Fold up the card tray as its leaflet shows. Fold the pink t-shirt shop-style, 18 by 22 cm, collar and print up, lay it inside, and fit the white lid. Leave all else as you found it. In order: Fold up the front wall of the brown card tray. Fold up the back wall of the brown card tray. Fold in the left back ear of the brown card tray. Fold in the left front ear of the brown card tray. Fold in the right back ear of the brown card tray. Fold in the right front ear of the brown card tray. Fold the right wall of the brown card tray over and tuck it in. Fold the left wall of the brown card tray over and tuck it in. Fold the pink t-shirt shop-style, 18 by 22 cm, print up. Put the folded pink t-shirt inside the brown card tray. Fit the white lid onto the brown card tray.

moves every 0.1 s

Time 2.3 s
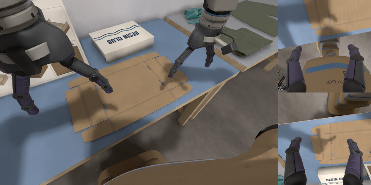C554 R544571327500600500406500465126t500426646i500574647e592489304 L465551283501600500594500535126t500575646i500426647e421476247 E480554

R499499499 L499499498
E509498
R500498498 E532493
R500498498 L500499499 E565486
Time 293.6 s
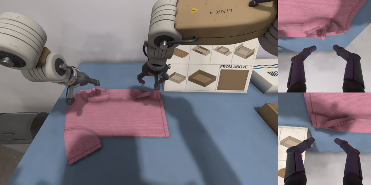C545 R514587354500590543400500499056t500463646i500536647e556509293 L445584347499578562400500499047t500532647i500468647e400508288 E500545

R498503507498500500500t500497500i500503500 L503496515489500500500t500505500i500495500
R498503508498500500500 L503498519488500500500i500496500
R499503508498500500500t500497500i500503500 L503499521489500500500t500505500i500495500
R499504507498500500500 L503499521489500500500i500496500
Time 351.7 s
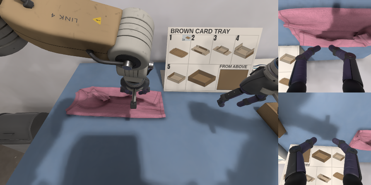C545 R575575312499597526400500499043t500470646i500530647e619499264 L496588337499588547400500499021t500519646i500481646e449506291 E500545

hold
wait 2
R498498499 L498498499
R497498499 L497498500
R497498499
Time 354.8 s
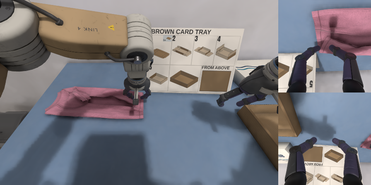C545 R575575312499597526400500499043t500470646i500530647e618499264 L498598339500596527400500500023t500520646i500480646e453515294 E500545

L501518501
L499515499
L499510499
L499504499
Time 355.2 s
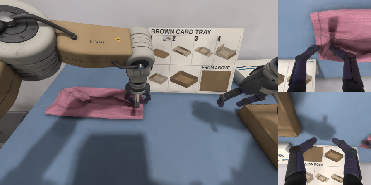C545 R575575312499597526400500499043t500470646i500530647e618498264 L498605339500597524400500500023t500520646i500480646e454520295 E500545

L499500499500500500500
hold
hold
hold
L499501499
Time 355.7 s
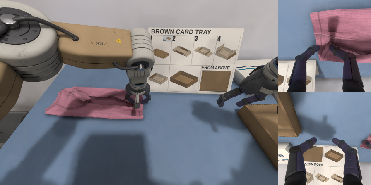C545 R575575312499597526400500499043t500470646i500530647e618499264 L498605339500597524400500500023t500520646i500480646e455520295 E500545

L499502499
L499503499
L499503499
hold
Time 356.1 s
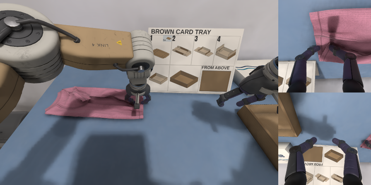C545 R575575312499597526400500499043t500470646i500530647e618499264 L498606339500597525400500500023t500520646i500480646e455521295 E500545

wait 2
L499501499
Lt500501501
hold
L498501498t500495499i500508498
L497501499t500490496i500516494
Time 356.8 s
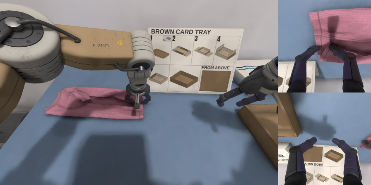C545 R575575312499597526400500499043t500470646i500530647e618499264 L498606339499597525400499500020t500519646i500482646e455521295 E500545

L497501499t500483493i500525489
Lt500482492i500525487
L498499498t500487495i500516492
L497499499
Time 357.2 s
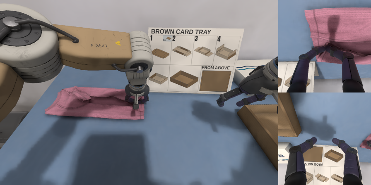C545 R575575312499597526400500499043t500470646i500530647e618499264 L497607339500597524400500500000t500509643i500496641e454521295 E500545

L497500499i500515493
L497501499t500485493i500519490
L496501499i500520489
Lt500482490i500525485
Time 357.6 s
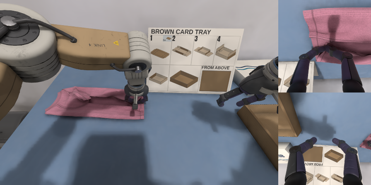C545 R575575312499597526400500499043t500470646i500530647e618499264 L497607340500597525400500500000t500508643i500495642e453521296 E500545

L497501499t500480488i500528482
L496501499t500478487i500530480
Lt500476486i500532478
L496501499t500476485i500532477
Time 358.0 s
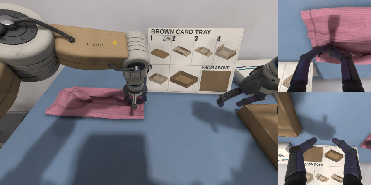C545 R575575312499597526400500499043t500470646i500530647e618499264 L496607340500597525400500500000t500506642i500497641e452521296 E500545

Li500531478
Li500532477
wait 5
L498498499
L496494499
